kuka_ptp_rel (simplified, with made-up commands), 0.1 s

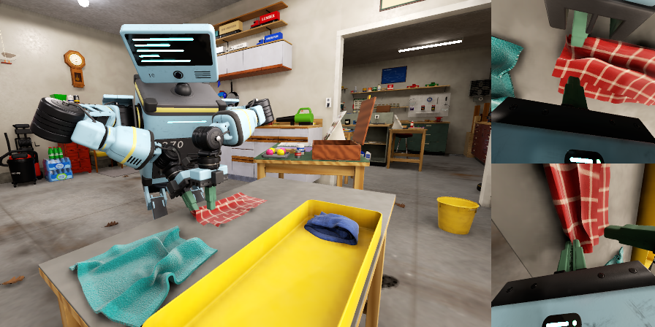R joints 125 34 -121 132 28 -67 8, 459 -95 18, 57 21 -79, 74 28 61, 2. L joints 127 -2 -107 73 99 -75 -90, 527 -65 46, 0 0 -100, -29 96 0, 0. Torso joints 296. Base. Camera 1165 -348 302, -83 54 -18, 55 84 -2

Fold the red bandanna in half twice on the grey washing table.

R: GRIP(0.0)
L: PTP_REL {A1 -0.34, A2 -0.09, A3 -0.13, A4 -0.16, A5 -0.24, A6 0.21, A7 -0.01}
